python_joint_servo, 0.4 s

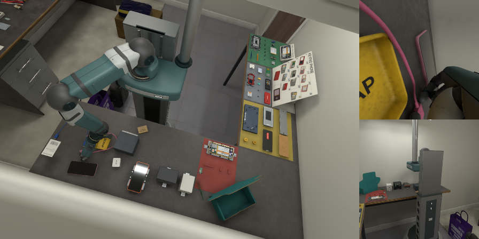R joints 35 88 106 -65 -52, 419 -273 1, 4 -61 -79, 100 7 0, 11, tips 17 28 106, 18 64 108, 6 45 62. Torso joints 869. Base. Camera 591 208 1102, -45 2 -89, -22 97 14
arm.servo_j([0.613, 1.532, 1.855, -1.130, -0.906])
arm.gripper.move(0.011)
arm.move_thumb(0.017, 0.028, 0.106)
arm.move_index(0.018, 0.064, 0.108)
arm.move_middle(0.006, 0.045, 0.062)
torso.move(0.869)
base.move(0.000, 0.000, 0.000)

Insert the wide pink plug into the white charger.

arm.servo_j([0.625, 1.536, 1.838, -1.117, -0.907])
arm.gripper.move(0.014)
arm.move_thumb(0.018, 0.027, 0.106)
arm.move_index(0.017, 0.065, 0.108)
arm.move_middle(0.006, 0.046, 0.062)
